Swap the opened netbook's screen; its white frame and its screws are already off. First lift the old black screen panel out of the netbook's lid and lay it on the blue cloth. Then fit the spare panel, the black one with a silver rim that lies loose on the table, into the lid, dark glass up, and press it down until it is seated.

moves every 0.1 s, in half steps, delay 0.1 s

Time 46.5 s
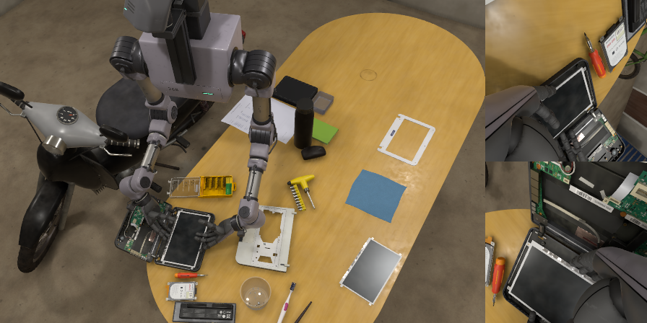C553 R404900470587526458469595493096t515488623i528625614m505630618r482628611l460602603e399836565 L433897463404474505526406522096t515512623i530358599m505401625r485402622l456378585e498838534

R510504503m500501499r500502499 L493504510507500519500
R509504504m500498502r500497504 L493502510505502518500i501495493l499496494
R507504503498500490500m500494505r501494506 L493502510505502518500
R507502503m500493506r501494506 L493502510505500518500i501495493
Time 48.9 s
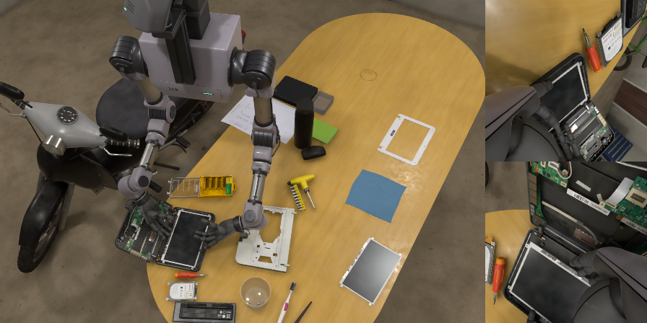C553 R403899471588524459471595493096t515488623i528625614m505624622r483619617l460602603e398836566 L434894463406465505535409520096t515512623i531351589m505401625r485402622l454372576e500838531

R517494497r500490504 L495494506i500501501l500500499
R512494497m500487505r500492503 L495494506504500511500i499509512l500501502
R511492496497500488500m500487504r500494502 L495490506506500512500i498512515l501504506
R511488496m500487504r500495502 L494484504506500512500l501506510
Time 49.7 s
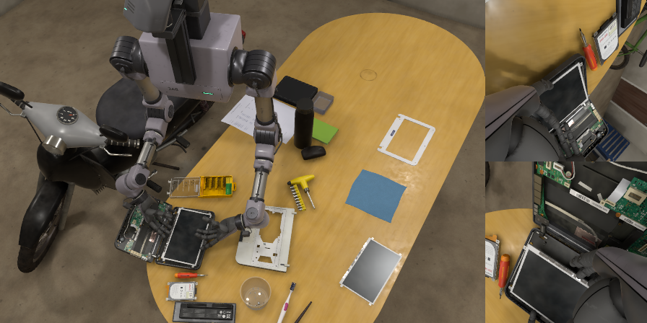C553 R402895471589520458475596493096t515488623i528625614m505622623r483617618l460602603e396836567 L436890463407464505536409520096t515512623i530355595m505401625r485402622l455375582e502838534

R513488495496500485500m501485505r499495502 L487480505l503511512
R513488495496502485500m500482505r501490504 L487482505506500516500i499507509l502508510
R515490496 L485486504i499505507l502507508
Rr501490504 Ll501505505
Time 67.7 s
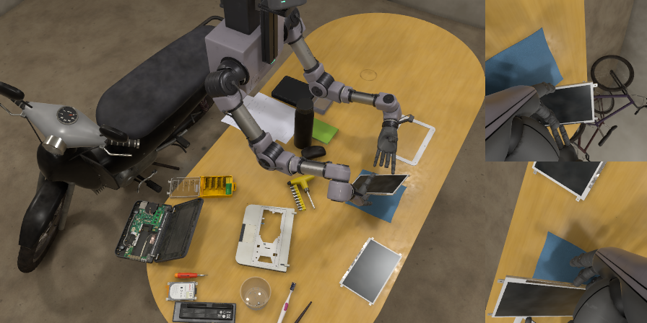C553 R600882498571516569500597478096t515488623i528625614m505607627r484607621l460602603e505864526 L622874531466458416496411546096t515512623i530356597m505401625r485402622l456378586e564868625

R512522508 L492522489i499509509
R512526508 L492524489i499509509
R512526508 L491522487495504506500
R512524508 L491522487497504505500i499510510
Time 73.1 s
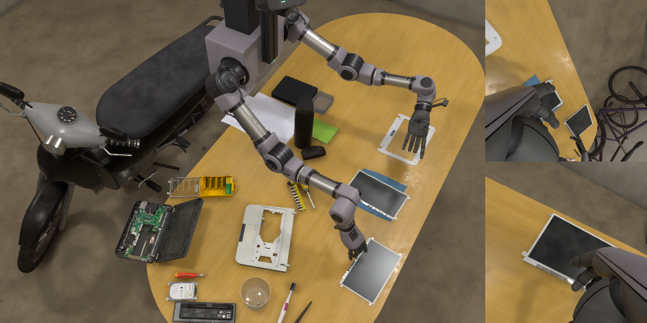C553 R574906455480594527571533438096t515488623i528626614m505598629r484607621l460602603e511853515 L650862539457476413494405529096t515512623i530357597m505401625r485402622l456378586e593838621

R489506486485484499500 L513490506
R490506489488488501500 L509492504503500499500
R493504492493492501500 L507496503
hold
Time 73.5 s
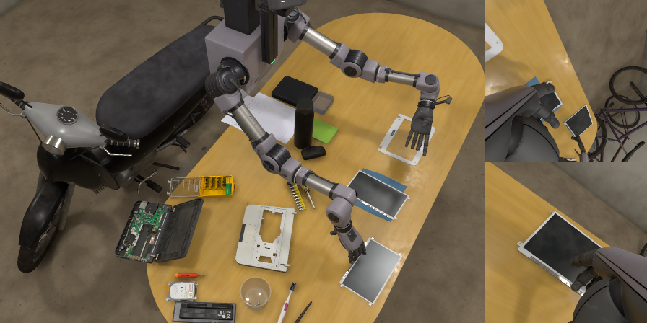C553 R572907452478596517577528442096t515488623i528626614m505598629r484607621l460602603e509855516 L652861540456477413494404528096t515512623i530357597m505401625r485402622l456378586e595834620

hold
hold
Ri501505496m500497498r501494501l499502499
Ri501507494m500518496r498516493l498507495
hold
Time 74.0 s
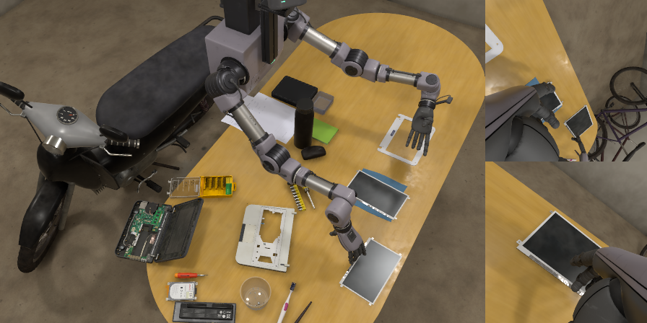C553 R572907452478596517577528442096t515488623i529629611m505600628r484608621l460604602e509855516 L653860540457477413493404528096t515512623i530357597m505401625r485402622l456378586e595833620

Rm500519495r498518492l499506496
Rm500519492r498516490l499505496
Rm500518492r499513492l499505496
Rm500518490r499510493l499505496 L500498500
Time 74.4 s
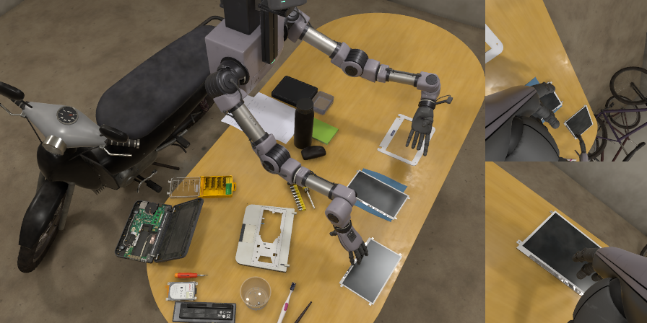C553 R572907452478596517577528442096t515488623i529632608m505628620r481633608l459609599e509855516 L653860540457477413493404528096t515512623i530357597m505401625r485402622l456378586e595833620

Rm500516489
Rm500513491l499505496 L500500500
hold
Rm500506496
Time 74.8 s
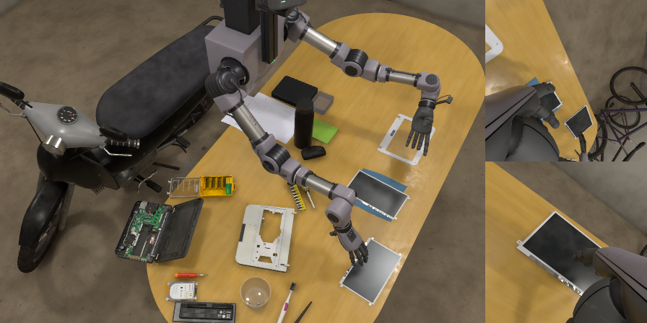C553 R572907452478596517577528442096t515487623i529632608m505646608r481637605l458614594e509855516 L653860540457477413494404528096t515512623i530357597m505401625r485402622l456378586e595833620

Rm500505496
R501502498m500505496
R506514496m500504496
R510524494
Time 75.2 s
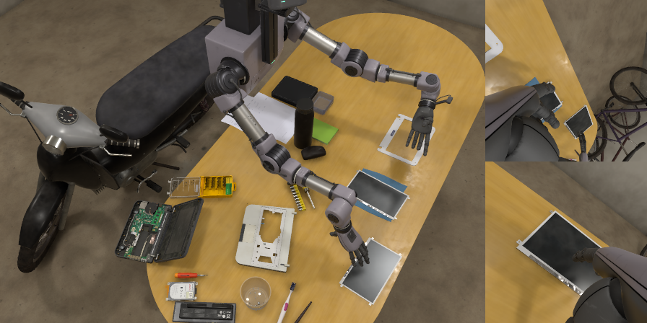C553 R572909451478596517577528442096t515488623i529632608m505652603r481637605l457615594e509854515 L653860540457477413494404528096t515512623i530357597m505401625r485402622l456378586e595833620

R510530494
R510528494
R506526496
R504520497
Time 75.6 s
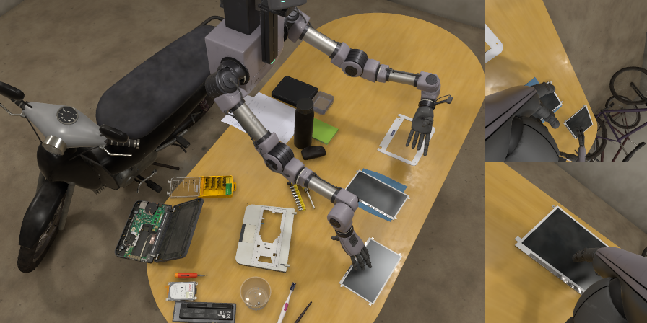C553 R575915450478596517577528442096t515488623i529632608m505653602r481637605l457615594e512851514 L653860540457477413493404528096t515512623i530357597m505401625r485402622l456378586e595833620

R500518500
R497514501
R494508504
R488506506i500499501
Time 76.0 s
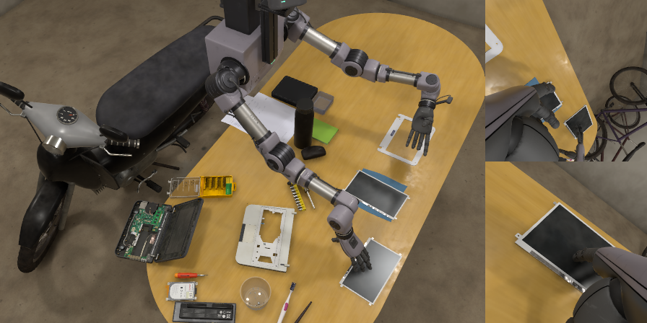C553 R574917450478596516577527442096t515488623i529633608m505653601r481637605l457615594e512851514 L653860540456477413493404528096t515512623i530357597m505401625r485402622l456378586e595833620

R478506509i500497503m500499503
R470504512501498503500i499494505m500496505
R461504517i499493506m500496506
R455506520i499493506m500496505
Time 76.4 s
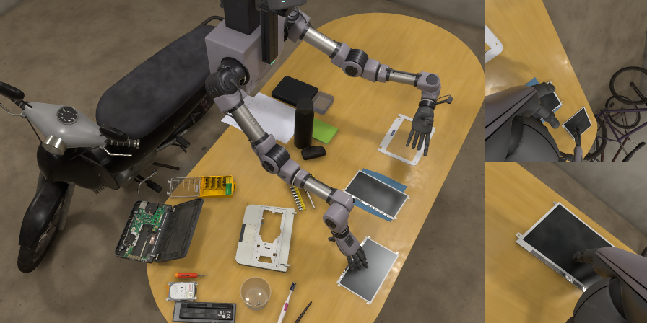C553 R570917452479596515578526443096t515488623i529631609m505652604r481637605l457615594e506858517 L653860540456477413493404528096t515512623i530357597m505401625r485402622l456378586e595833620

R447506523503498504500m500498502
R441506525503496504500i500497502m500500499
R438508528i500502498m500506493
R435508529503498504500i501506494m500506492
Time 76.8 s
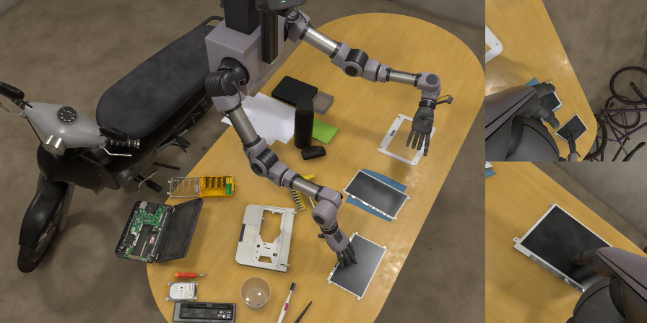C553 R557917457479597514579526444096t515488623i529632608m505654602r481637605l457615594e494867521 L653860540456477413493404528096t515512623i530357597m505401625r485402622l456378586e595833620

R438506528503498504500i501506494m500506492
R439504526503498504500i500504496m500505492
R442502523504496502500i500500501m500505492
R445502522i500497503m500505492
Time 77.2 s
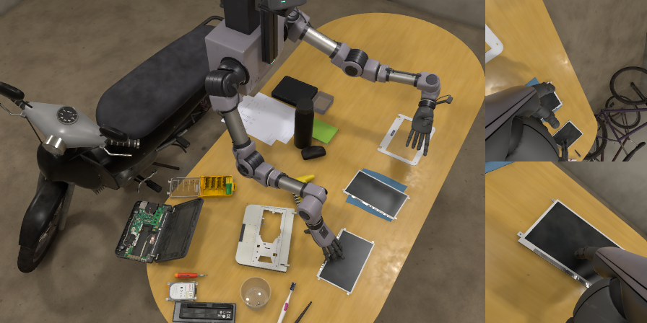C553 R545918462478596514580526446096t515488623i530637604m505657598r481638605l457615594e480873524 L653860540456478413493404528096t515512623i530357597m505401625r485402622l456378586e595833620

R448500521i499495504m500502497r500499501
R455500520501498503500i499493506m500500501r500498502
R463502518i499491507m500499502r500498502
R470502512i499493506m500498503r500499501
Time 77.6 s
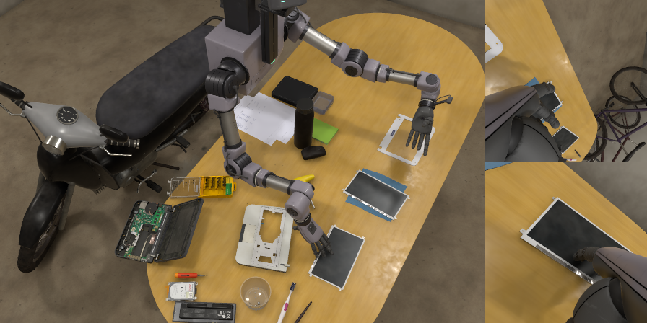C553 R537917466478596514581526447096t515488623i529633608m505657598r481636606l457615594e469876526 L653860540456477413493404528096t515512623i530357597m505401625r485402622l456378586e595833620

R476504508i499494506m500497504r500500499
R483504507i499494505m500498502r500501499
R491504505i499495503
Ri500497502m500499501
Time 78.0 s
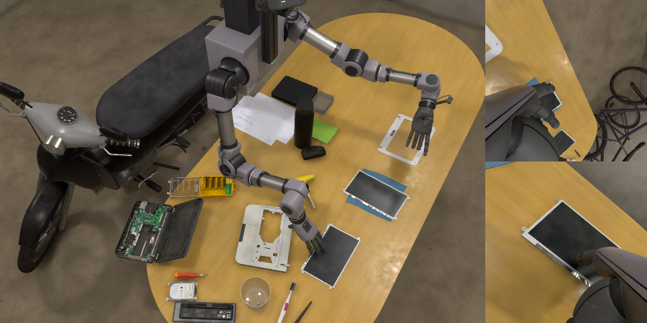C553 R534917467478597514581526447096t515488623i529629611m505654601r481637605l457615594e465876526 L653860540456477413493404528096t515512623i530357597m505401625r485402622l456378586e595833620

R496506503503498504500i501505496
Ri501507494m500499501
hold
R499502502i501506494
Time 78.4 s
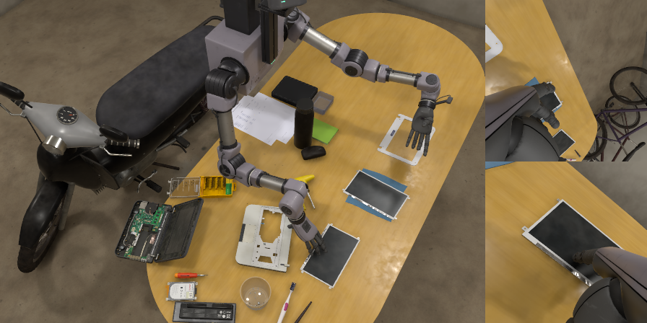C553 R533917467477596514581527448096t515488623i529634607m505654601r481637605l457615594e465876526 L653860540456477413494404528096t515512623i530357597m505401625r485402622l456378586e595833620

R505490498i501506494m500498502
R511474496i501506494m500497503
R520464496502502501500i500502498m500499501
R525464499506506501500i500496503
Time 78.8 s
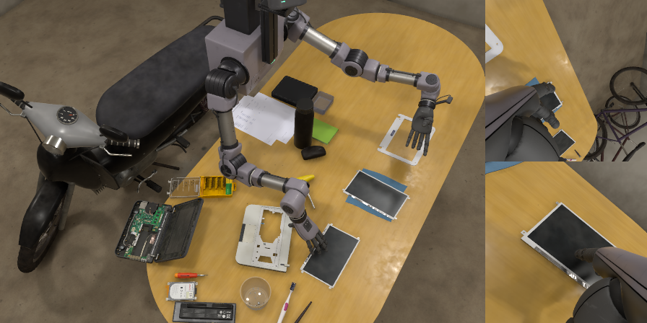C553 R536912467477596516580528447096t515488623i530639603m505652603r481637605l457615594e468875525 L653860540457477413494404528096t515512623i530357597m505401625r485402622l456378586e595833620

R530470503513516504500i499494506m500501499
R536474508520524505500m500501499
R543478512522526504500i500497502
R544484515522526504500
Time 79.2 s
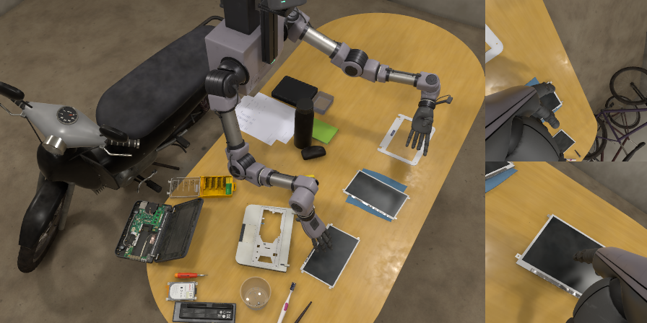C553 R544907469478592533569539439096t515488623i529632608m505653602r481637605l457615594e479873522 L653860540457477413493404528096t515512623i530357597m505401625r485402622l456378586e595833620

R543486516524528505500
R541486515523528507500
R541484515522526506500
R543484516522528504500
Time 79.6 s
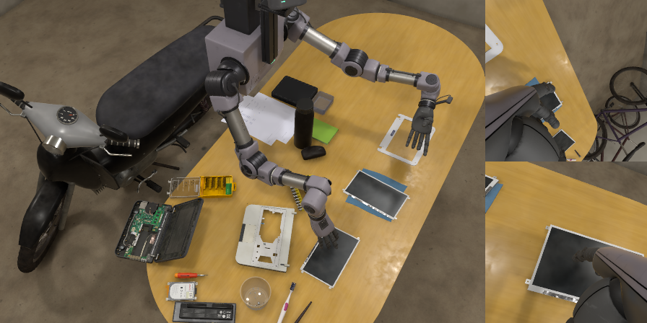C553 R553903474483583553554552434096t515488623i529632608m505653602r481637605l457615594e490868520 L653860540457477413493404528096t515512623i530357597m505401625r485402622l456378586e595833620

R542486518522528504500
R542488518522526504500
R541488515522526504500
R543486516524528505500
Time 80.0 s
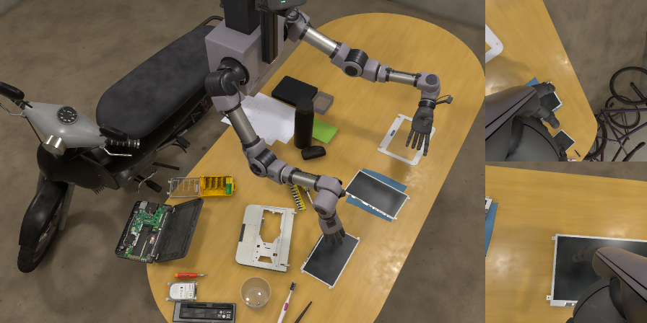C553 R563900478493572569539565435096t515488623i529632608m505653602r481637605l457615594e499863518 L653860540457477413493404528096t515512623i530357597m505401625r485402622l456378586e595833620

R542486518522528504500
R541486520522528504500
R541486517522528504500
R541486517524528505500
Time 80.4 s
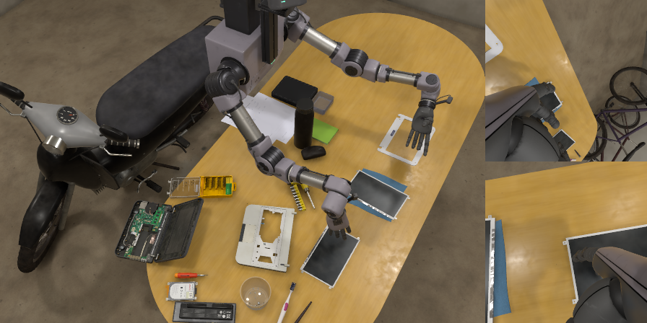C553 R571897482505561579525576440096t515488623i529632608m505653602r481637605l457615594e505859517 L653860540457477413494404528096t515512623i530357597m505401625r485402622l456378586e595833620

R541486517524528505500
R541488520522528504500
R541488520522526504500
R541486520522526504500
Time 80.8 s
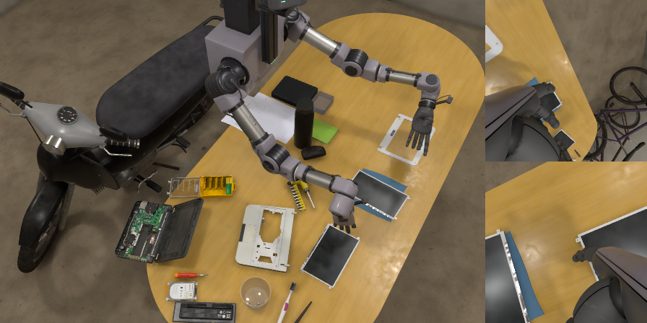C553 R581893487520547586511587451096t515488623i529632608m505653602r481637605l457615594e510854516 L653860540457477413494404528096t515512623i530357597m505401625r485402622l456378586e595833620

R541486517522528504500
R540488519522528504500
R539488521522528504500
R539486521522528504500
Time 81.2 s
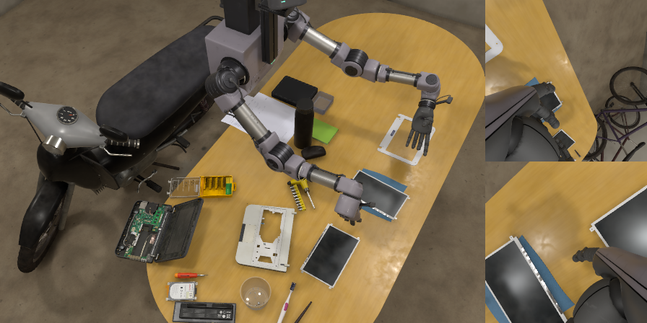C553 R590890491536533587499594465096t515488623i529632608m505653602r481637605l457615594e513851516 L653860540457477413494404528096t515512623i530357597m505401625r485402622l456378586e595833620

R535488519522526504500
R533490518521524503500
R529490514516520503500
R523492511514516502500
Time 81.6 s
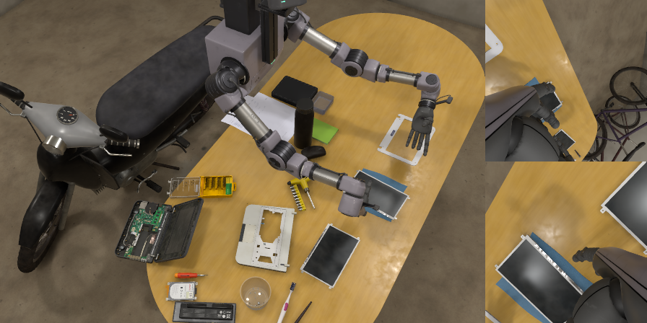C553 R598887495551521584491598481096t515488623i529632608m505653602r481637605l457615594e515851517 L653860540457477413494404528096t515512623i530357597m505401625r485402622l456378586e595833620

R520494510510514503500
R515494510508510502500
R508496506
hold
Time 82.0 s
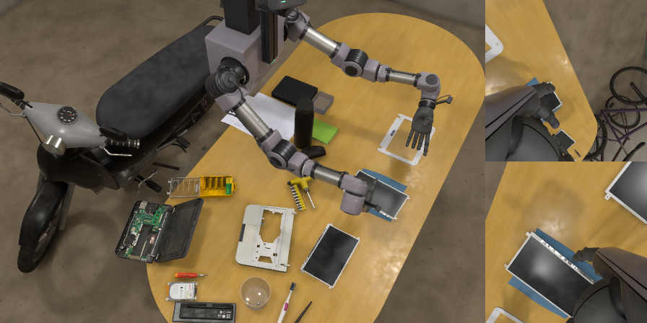C553 R601886496556517581489599487096t515488623i529632608m505653602r481637605l457615594e515850517 L653860540456477413493404528096t515512623i530357597m505401625r485402622l456378586e595833620

hold
hold
Ri499494506m500487512r501488509l502493506
Rm500484514l502491507
Ri499492506m500484513l502491507
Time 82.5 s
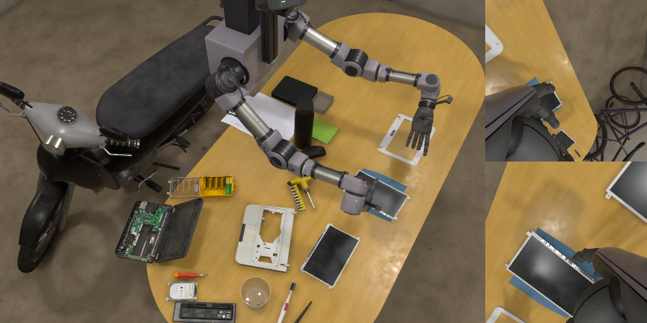C553 R601886496556517581489599487096t515488623i528628612m505643612r482628612l459609599e515850517 L653860540456477413493404528096t515512623i530357597m505401625r485402622l456378586e595833620

Rm500483511l502493504
Rm500482510r500499500
Rm500482508
Rm500487505l500498502
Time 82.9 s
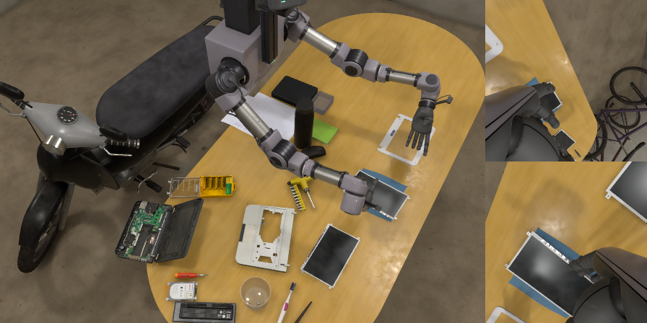C553 R601886496556517581489599487096t515488623i527620618m505621625r482625614l460602603e515850517 L653860540456477413493404528096t515512623i530357597m505401625r485402622l456378586e595833620

Rm500491502l501497502
Rm500493501l500499501
Rm500494500l500502499
Rm500494499
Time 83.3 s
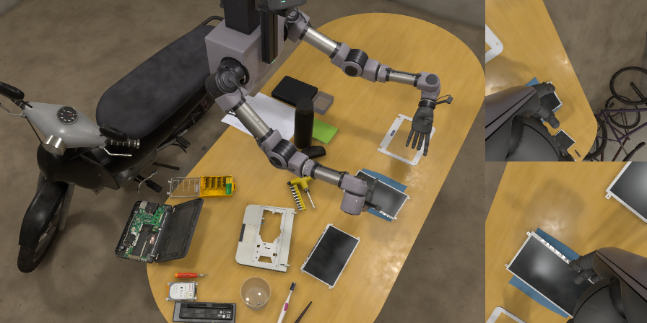C553 R601886496556517581489599487096t515488623i527620618m505610627r482625614l461601604e515850517 L653860540456477413493404528096t515512623i530357597m505401625r485402622l456378586e595833620

Rm500495499
Rm500494499 Li499506507m500499500r499493500l501503504
Rm500494499 Li499508509r498483495l501504505
Li499509509r498482494l501504505
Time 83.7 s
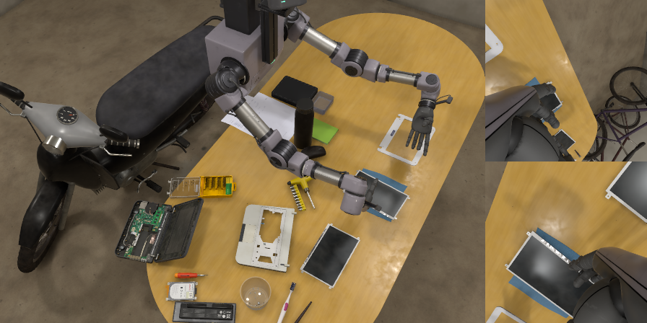C553 R601886496556517581489599487096t515488623i527620618m505602626r482625614l460602603e515850517 L653860540456477413493404528096t515512623i530361602m505401625r484394621l456381589e595833620

Li499510509r499485494l501504505
Li499511509r499491497l501505505
Li499509507r499494498l502508507
Lr500496499l502509507
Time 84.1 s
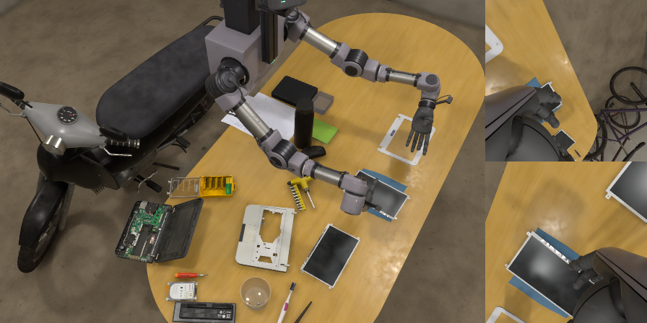C553 R601886496556517581489599487096t515488623i527620618m505600625r482625614l460602603e515850517 L653860540456477413494404528096t515512623i528374613m505401625r482378615l458388596e595833620

Ll502510507
hold
hold
B500498500
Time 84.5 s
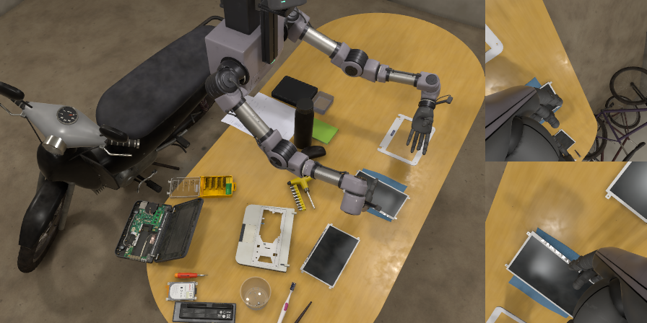C553 R601886496556517581489599487096t515488623i527620618m505600625r482625614l460602603e515850517 L653860540456477413493404528096t515512623i528376615m505401625r482376614l461399604e595833620

B500491500
B501480500
B501469500
B501460499
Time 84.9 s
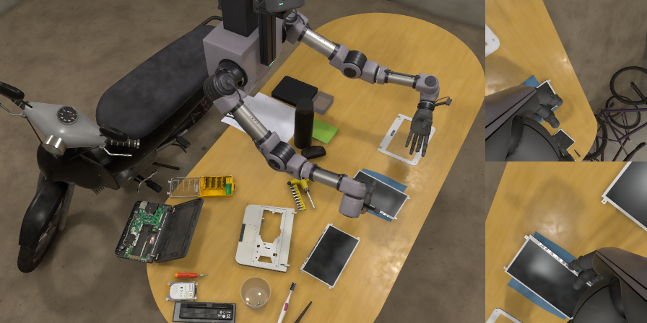C553 R598886490556517581489599487096t515488623i527620618m505600625r482625614l460602603e511850511 L649860534456478413493404528096t515512623i528376615m505401625r482376614l461399604e591833614

B501452499
B502445500
R499500497 B502439500
B502435500
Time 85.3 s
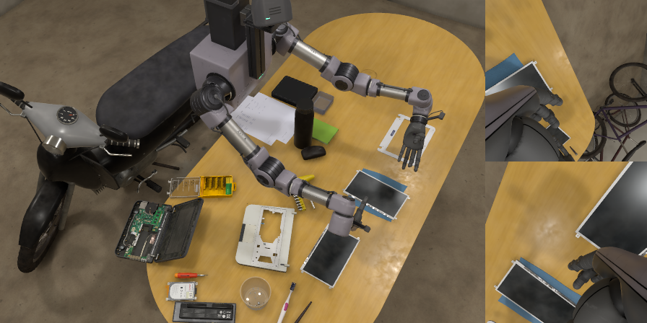C553 R583886467556517581489599487096t515488623i527620618m505600625r482625614l460602603e499850491 L635860511456478413494404528096t515512623i528376615m505401625r482376614l461399604e579833594

B502433499
B503432499
B503432499
B502434500
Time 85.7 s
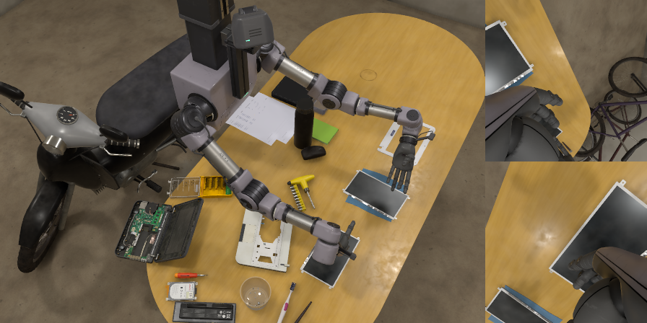C553 R569886445557517581489599487096t515488623i527620618m505600625r482625614l460602603e484850466 L621860489456477413494404528096t515512623i528376615m505401625r482376614l461399604e564833569

B501438500
B501444500
B502452500
B502459500
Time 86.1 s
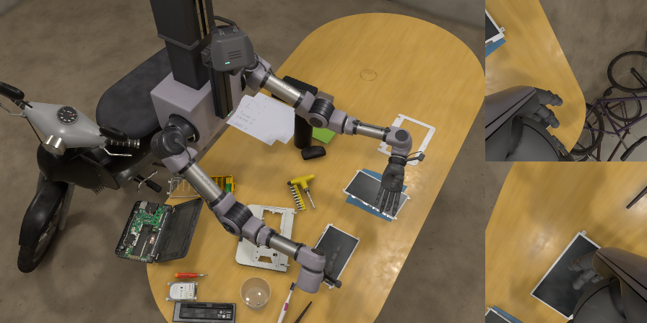C553 R556886424557517581489599487096t515488623i527620618m505600625r482625614l460602603e471850445 L608860468456477413494404528096t515512623i528376615m505401625r482376614l461399604e551833548

B501468499
B501477499
B500488500
hold
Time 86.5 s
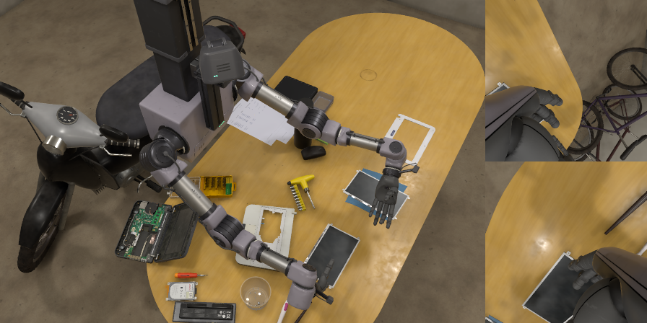C553 R550886414557517581489599487096t515488623i527620618m505600625r482625614l460602603e465850436 L602860458456477413494404528096t515512623i528376615m505401625r482376614l461399604e545833539

hold
hold
hold
hold
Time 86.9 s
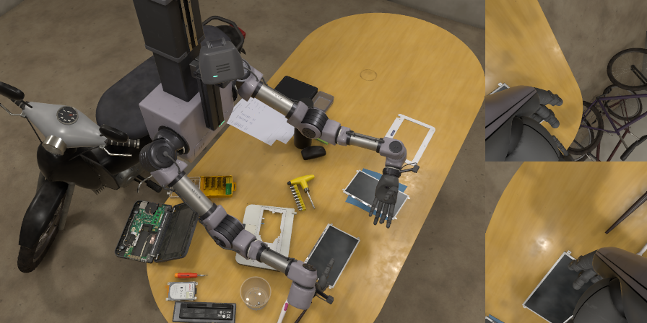C553 R551886415557517581489599487096t515488623i527620618m505600625r482625614l460602603e465850437 L603860459456477413494404528096t515512623i528376615m505401625r482376614l461399604e545833539

hold
hold
R499504502 L494510504504500500500
R498506504 L486520506507502499500
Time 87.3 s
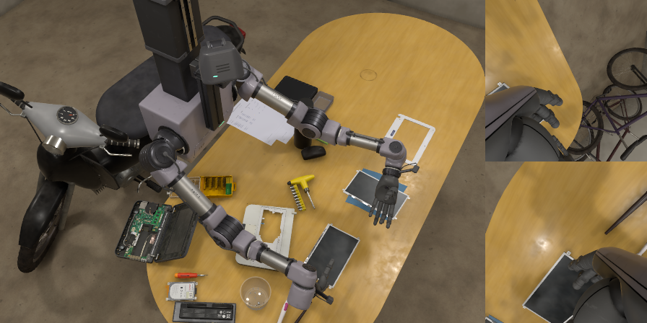C553 R551886415557517581489599487096t515488623i528620617m505600625r482625614l460602603e465850437 L602862459456479413493404526096t515512623i528376615m505401625r482376614l461399604e545835540

R495510506502502501500 L476534513512504499500
R494514508501502503500 L470544517516504499500
R492520512501502503500 L462556519520504501500
R493522514 L454564522522506500500
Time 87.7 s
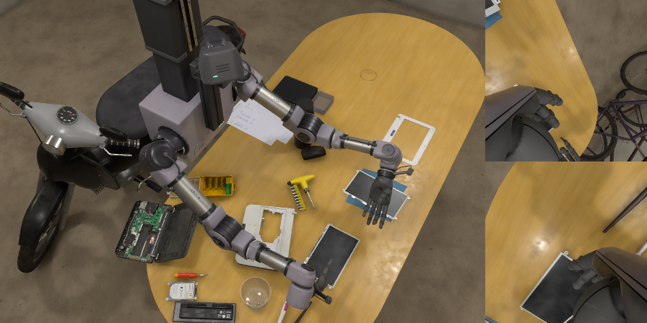C553 R549890417558517580487598488096t515488623i528620617m505600625r482625614l460602603e464853438 L595872463453491412494401514096t515512623i528376615m505401625r482376614l461399604e539844541

R492524512501502503500 L451568523525506499500
R492524512501502503500 L452568521525506499500
R492520512501502503500 L455564520522506500500
R494520513501502503500 L459560520521506499500
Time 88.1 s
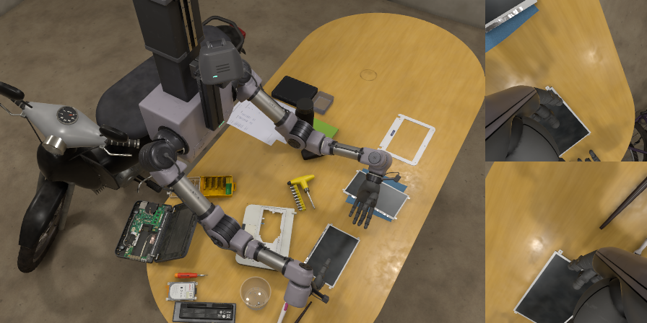C553 R548894420558518579485598489096t515488623i528620617m505600625r482625614l460602603e462856441 L584887468449507414493400496096t515512623i528376615m505400625r482376614l460399604e531854542

R495518511502502501500 L464552518519506498500
R497512507502502501500 L472540513516504499500
R497510505 L478530509512504499500
R498508504 L484522506509504500500
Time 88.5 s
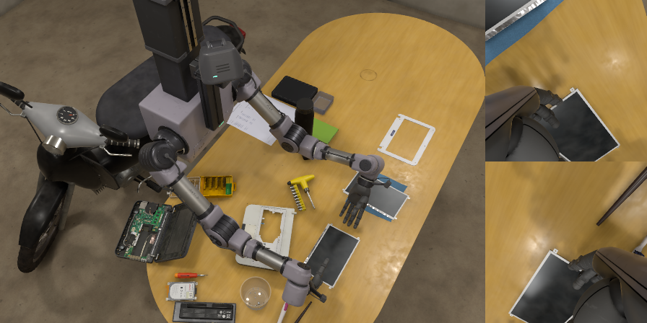C553 R547897421559517579484598490096t515488623i528620617m505600625r482625614l460602603e461858442 L579895471447516417492401487096t515512623i528376615m505400625r482376614l460399604e526859542

R498504504 L491512505
hold
R500500500
hold
L501502498
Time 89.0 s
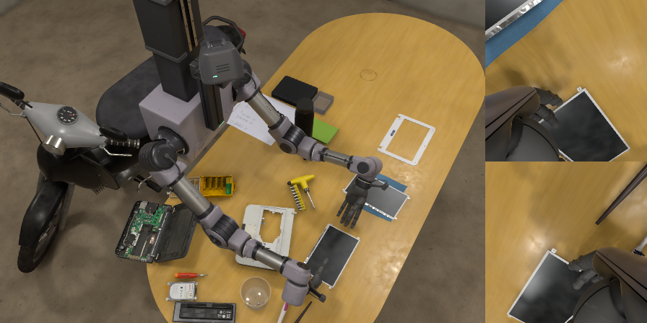C553 R547898422559517579484598490096t515488623i528620617m505600625r482625614l460602603e461858442 L578897471446517417492402485096t515512623i528376615m505400625r482376614l460399604e525859542

R499508497500502500500 L498510495
R499518497 L498518490499498502500
R500522500500502500500 L496522489
R502520501 L496520494
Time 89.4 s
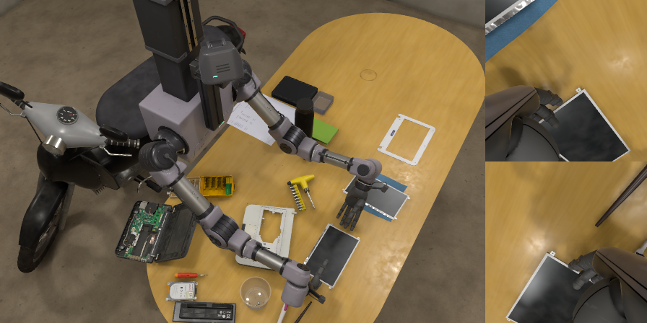C553 R547901421560517578484598490096t515488623i528620617m505600625r482625614l460602603e460858442 L577901469447517417493401485096t515512623i528376615m505400625r482376614l460399604e525859541

R503516504 L499514497
R503510504 L499512497
R503506504i501507495 L497508496498500499500
R502506505501500498500i501507495r500502499 L495506496497500501500i500497498r500498498
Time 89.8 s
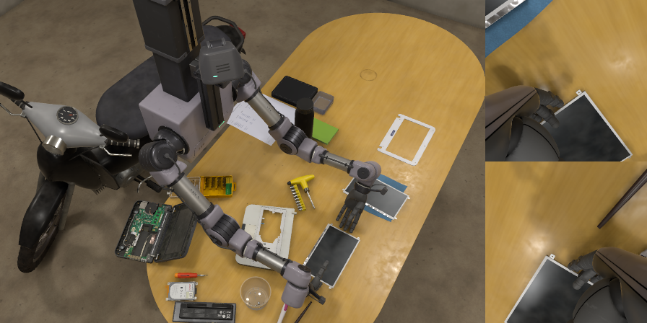C553 R548902422560517578484598490096t515488623i527619618m505600625r482623615l460602603e461858443 L577902469447517417492401485096t515512623i528379617m505400625r482378615l460399604e525858540

R501506507r500504498 L494504495r500496497
R501506507504500497500r500505498 L492504494496500503500r499493496
R500506509r499506497 L492504494i500497499r499492495
R502506510504500497500r499507496 L493506497496500503500i500499500r499492495
